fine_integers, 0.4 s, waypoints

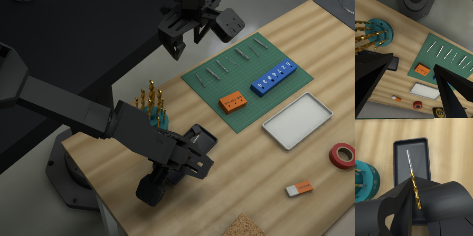R 470 -98 841, -5 52 -85, 99 13 2, 5. L 352 34 982, 4 4 -100, 3 100 4, 66. Camera 659 -449 1566, -30 47 -83, 77 63 8
47050,-9777,84104,-17704,-20310,-5216,483,35160,3400,98250,428,30993,674,6600

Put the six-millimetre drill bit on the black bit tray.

47016,-9625,81600,-17705,-20306,-5115,60,35175,3385,98276,424,30988,660,6600
